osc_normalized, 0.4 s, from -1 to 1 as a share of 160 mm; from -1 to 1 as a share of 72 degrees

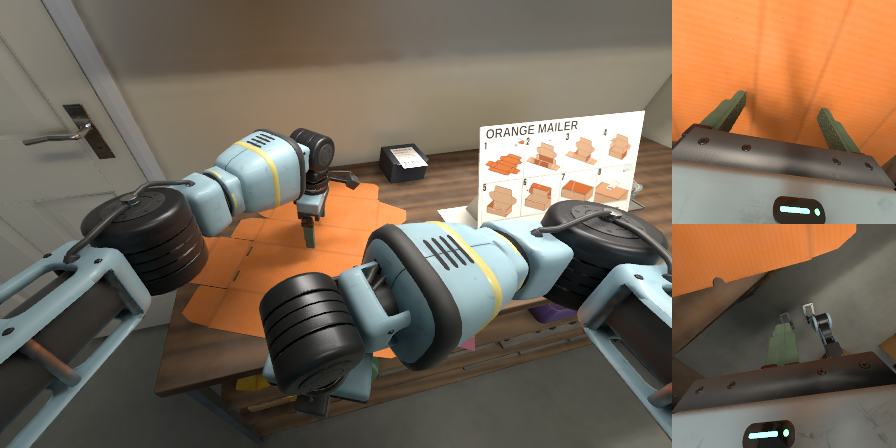R 305 22 903, 8 -2 -100, -14 -99 1, 0. L 661 68 859, 0 0 -100, -99 14 0, 100. Base. Camera 195 3 1319, 72 3 -69, 4 -100 0

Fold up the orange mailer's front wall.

[0.000, 0.000, 0.000, 0.000, 0.000, 0.000, 1.00, -0.001, -0.001, -0.155, 0.000, 0.000, 0.000, -0.82, 0.000, 0.000, 0.000]
